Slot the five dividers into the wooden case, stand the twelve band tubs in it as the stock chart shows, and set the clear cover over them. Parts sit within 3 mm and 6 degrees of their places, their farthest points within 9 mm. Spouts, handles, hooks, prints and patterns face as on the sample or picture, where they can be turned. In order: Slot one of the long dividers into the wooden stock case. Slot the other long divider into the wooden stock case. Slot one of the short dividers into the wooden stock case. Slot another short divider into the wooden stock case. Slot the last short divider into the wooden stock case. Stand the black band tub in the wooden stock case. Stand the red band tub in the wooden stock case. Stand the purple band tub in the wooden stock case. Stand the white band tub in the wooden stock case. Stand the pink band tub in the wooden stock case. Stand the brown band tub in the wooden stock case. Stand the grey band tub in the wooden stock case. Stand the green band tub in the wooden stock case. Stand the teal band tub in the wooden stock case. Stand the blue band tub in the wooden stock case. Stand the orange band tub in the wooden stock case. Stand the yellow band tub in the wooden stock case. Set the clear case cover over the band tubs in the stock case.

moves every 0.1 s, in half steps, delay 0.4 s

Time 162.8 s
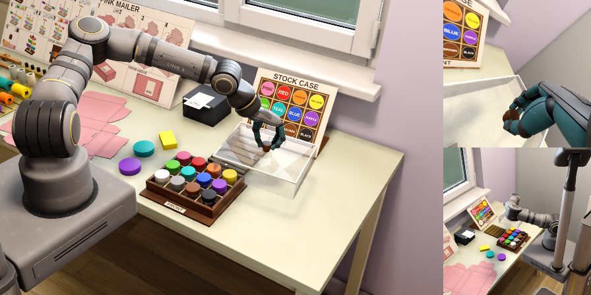C536 R528686515500600501600500496018t512523605i519553606m504553606e429619514

R380518506500506500500
R408532503
R442536503
R474526500500502502500
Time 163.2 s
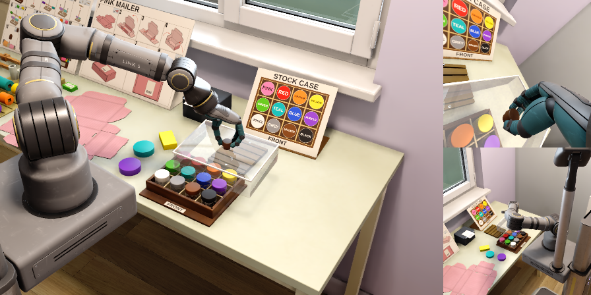C536 R504686517501600500600499492017t512523605i519553606m504553606e405617512

R492512500t502511497m500495498
hold
R502500500
hold
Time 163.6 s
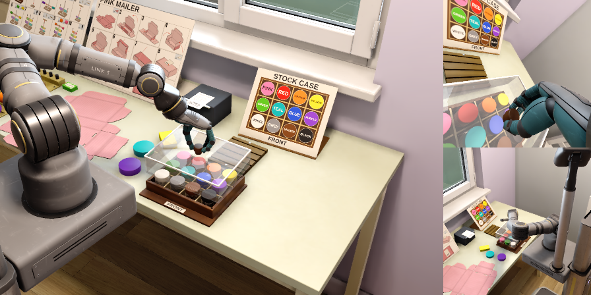C536 R488691517501600500600499490017t512523605i519553606m504553606e388621506

hold
hold
hold
R504498498
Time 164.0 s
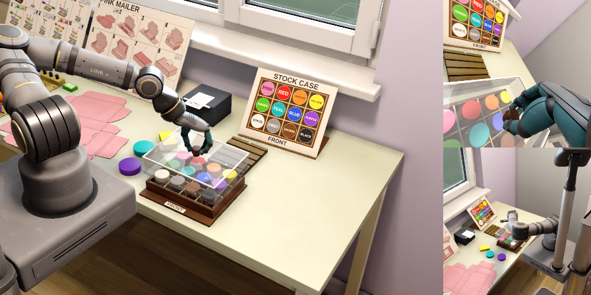C536 R487692517500600501599500490017t513523605i519553606m504553606e387621506

hold
hold
R502500500
hold
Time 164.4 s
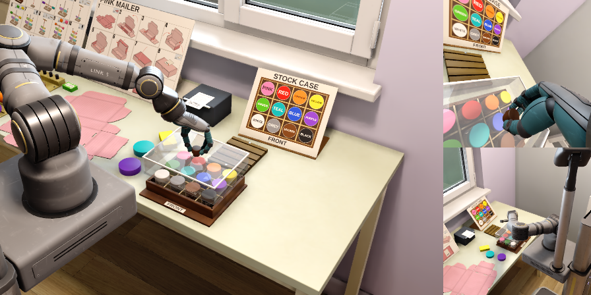C536 R487692517500600501599500490017t513523605i519553606m504553606e387621506

hold
R506506502496500504500
R510512502492500508500
R512516502492500508500
R508516500494500506500
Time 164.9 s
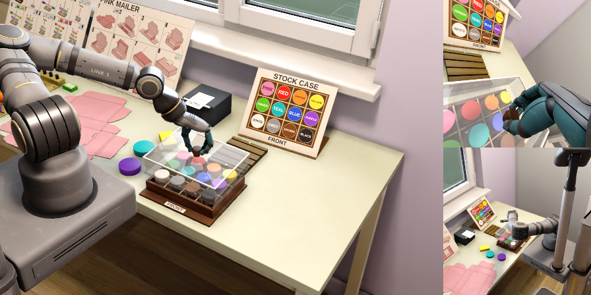C536 R488693517500600501599500490017t513523605i519553606m504553606e388621506

R504514500498500504500
R502512500
R496508498
R490504498
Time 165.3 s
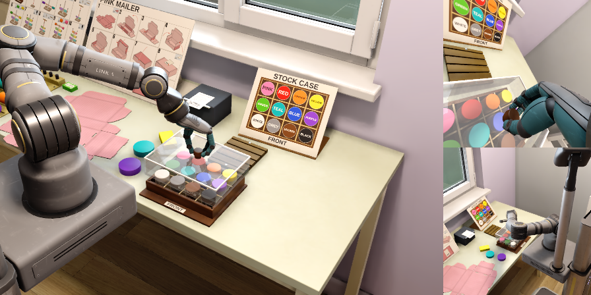C536 R489695518497600497599503490017t513523605i519553606m504553606e391622508

R488502496502500498500
R492504498502500496500
R496508496502500492500
R498510498502500492500
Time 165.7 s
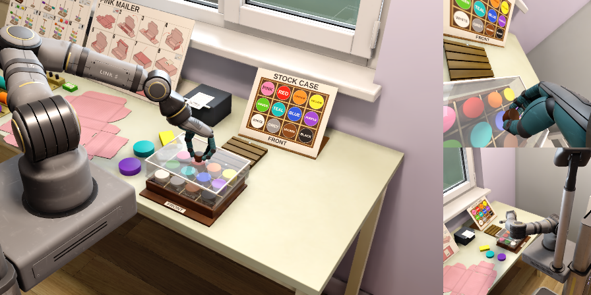C536 R489697518495600496599504490017t513523605i519553606m504553606e392623508

R500506498502500494500
R502502498
hold
hold
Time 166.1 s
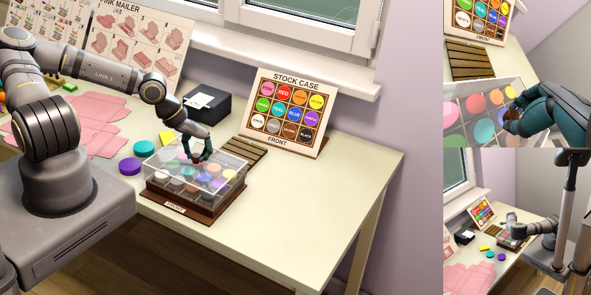C536 R487698517498600497599502490017t513523605i519553606m504553605e389623507

hold
R500506500
R500516498500500498500e496516500
R500524498
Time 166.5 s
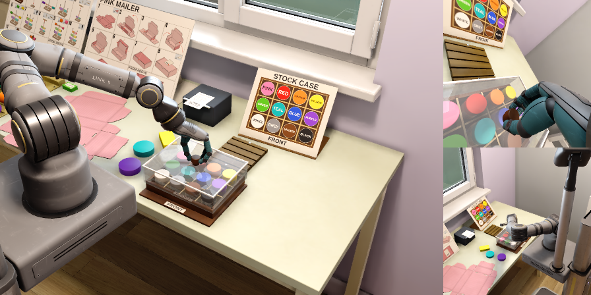C536 R487699517500600498599499490017t513523605i519553606m504553605e388624507

R500524498
R502520500
R502514500
R502510500
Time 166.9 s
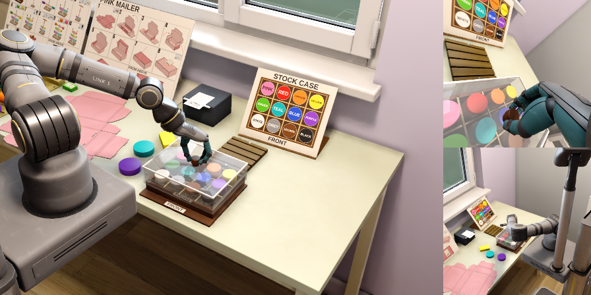C536 R487701517501600498599499490017t513523605i519553606m504553605e388625507

hold
R502502500
R500502500
hold
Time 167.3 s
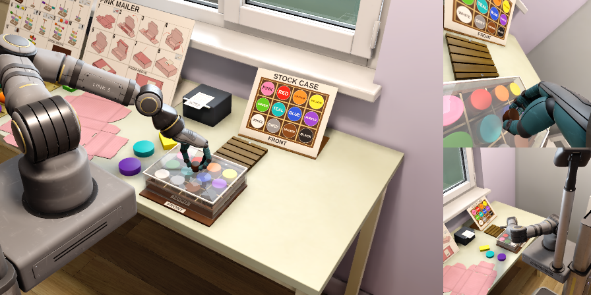C536 R487705517501600497599498490017t513523605i519553606m504553605e389627507

hold
Rt500506499i499496499m500498499
R502500498t500500501i500499500m500500501
Rt500499500i500501500m500501500
Rt500499500i500502500m500502500
R502500500t500498499i500502499m500503499
R502496500t500497500i500503500m500503500
R502478500t500492500i500509500m500509500
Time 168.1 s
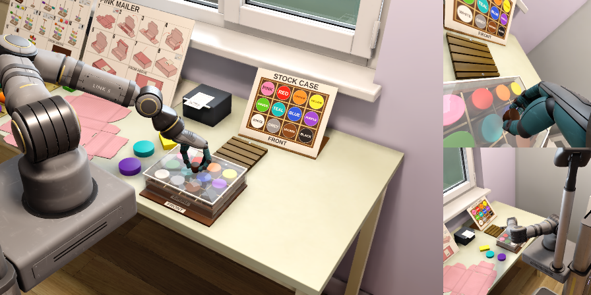C536 R487705517501600498599498490019t513522605i518553606m504553606e389628507

R498458502t500488500i500514500m500513500
R486438510t500484500i499517500m500517500
R470430524502500500500t500489500i499513500m500513500e460490471
R447432543e443500459
R427442559502500502500e439508453
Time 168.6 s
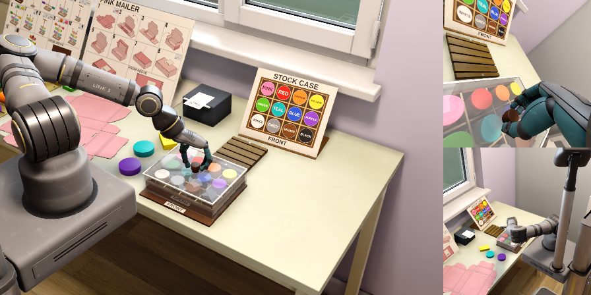C536 R487704517501600498599498490028t513518605i518558606m503558606e389627507

R419454565502500502500e445510453
R427464559502500502500e457512461
R445474547e472508472
R460482533e480506480
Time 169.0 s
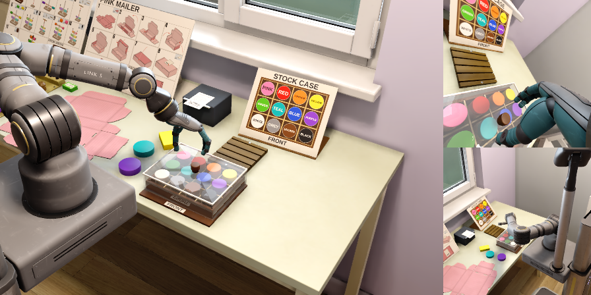C536 R482693521501600499599498490059t513504605i518575606m503575606e382624502

R480490516e490504490
hold
hold
R502500500
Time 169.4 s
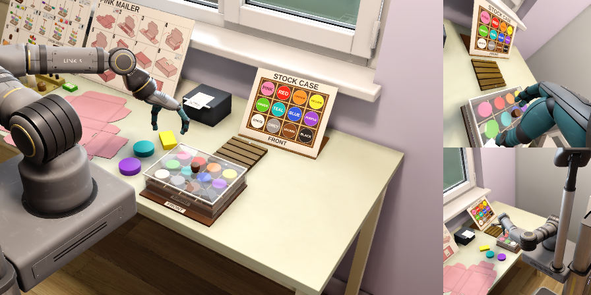C536 R468685532501600500599499490060t513503605i518576606m503575606e373626495

hold
hold
hold
hold
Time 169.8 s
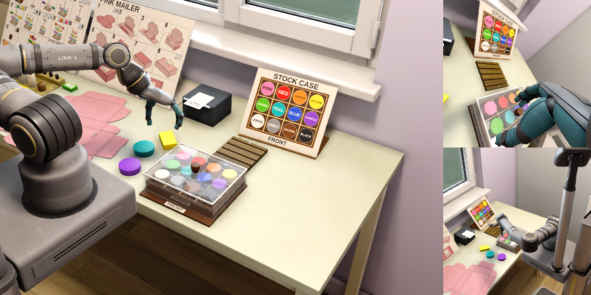C536 R465684534501600500599499490060t513503605i518576606m503575606e372627494

hold
hold
hold
hold
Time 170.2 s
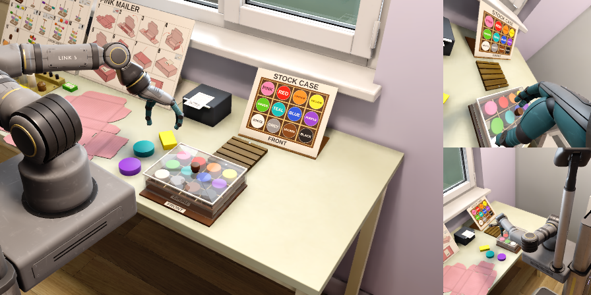C536 R465684534500600500599500490060t513503605i518576606m503575606e372627494

hold
hold
hold
hold
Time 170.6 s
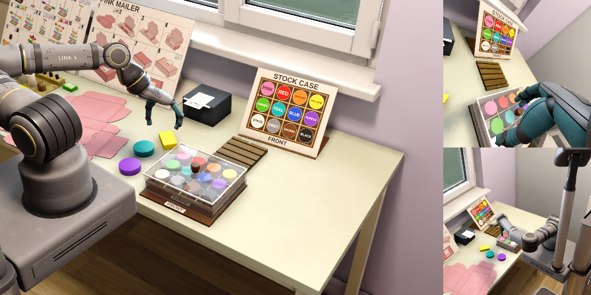C536 R465684534500600500599500490060t513503605i518576606m503575606e372627494

done
